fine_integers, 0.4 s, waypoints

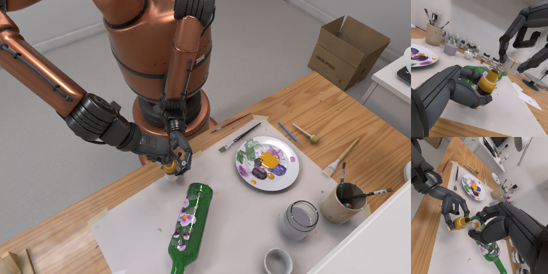R 495 -273 908, 0 0 -100, 54 84 0, 18, tips 13 24 104, 21 55 105, 5 54 105, -8 37 47. L 493 -250 829, 45 -85 -27, -89 -46 -1, 28, tips 13 -19 104, 20 -59 105, 6 -60 105, -8 -36 47. Camera 841 -376 1490, -47 33 -82, 57 82 0
49467,-27319,90781,-8790,-30136,15,1804,1287,2398,10367,2054,5512,10510,462,5412,10485,-843,3659,4652,49267,-25042,82948,17934,-10947,13708,2805,1256,-1883,10437,1965,-5929,10509,575,-5967,10500,-830,-3589,4718

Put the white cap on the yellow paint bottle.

49450,-27411,88251,-8809,-30134,31,330,1370,3654,9988,1890,4662,10274,500,4942,10297,-841,3618,4650,49248,-27093,80048,17901,-10913,13773,1344,1441,-3502,10025,1863,-5095,10297,534,-5115,10227,-829,-3597,4720
